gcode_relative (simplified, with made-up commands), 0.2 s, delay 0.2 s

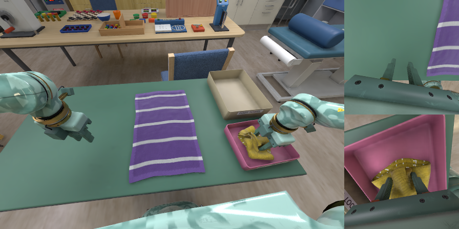R 328 -402 826, 1 0 -100, -100 6 -1, 52. L 399 251 923, 1 0 -100, -27 -96 -1, 32. Base. Head -9 53. Camera 162 -11 1309, 59 -9 -80, -16 -99 0

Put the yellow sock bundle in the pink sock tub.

T1 G91 G1 X0.1 Y1.2 Z33.4 A0.0 B0.0 C0.0 S51.8
T2 G91 G1 X-8.6 Y-14.3 Z-3.8 A0.1 B0.0 C-7.8 S33.9
